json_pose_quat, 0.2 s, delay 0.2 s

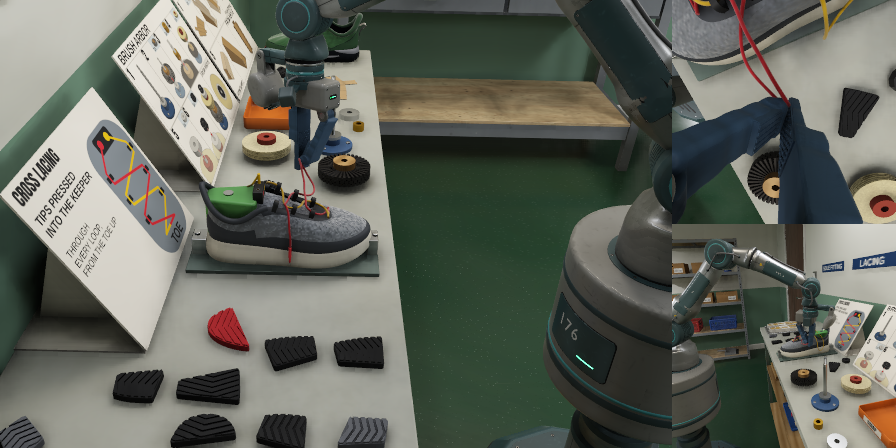R 537 -346 958, 5 14 -99, 53 -84 -9, 0. Base. Camera 849 650 1502, -29 -79 -54, -94 34 2
{"arm": {"position": [0.537, -0.346, 0.958], "rotation": [0.061, -0.958, -0.276, -0.044], "gripper": 0.000}, "base": [0.000, 0.000, 0.000]}

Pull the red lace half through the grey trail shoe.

{"arm": {"position": [0.539, -0.340, 0.919], "rotation": [0.135, -0.951, -0.259, -0.099]}}
